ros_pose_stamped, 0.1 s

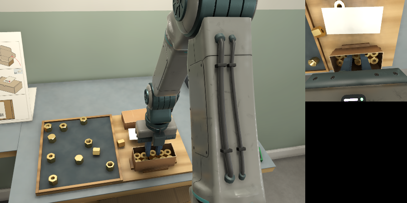R 475 -23 844, 0 0 -100, -2 -100 0, 21. Base. Camera -36 171 1509, 72 -25 -65, -25 -96 9
pose: {position: {x: 0.4751, y: -0.0231, z: 0.8443}, orientation: {x: -1.000, y: 0.012, z: -0.002, w: 0.002}}
gripper: {position: 0.0212}
base: {forward: 0.0000, left: 0.0000, turn_left: 0.000}

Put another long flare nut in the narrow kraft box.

pose: {position: {x: 0.4745, y: -0.0238, z: 0.8443}, orientation: {x: -1.000, y: 0.012, z: -0.002, w: 0.002}}
gripper: {position: 0.0602}
base: {forward: 0.0001, left: 0.0000, turn_left: 0.000}
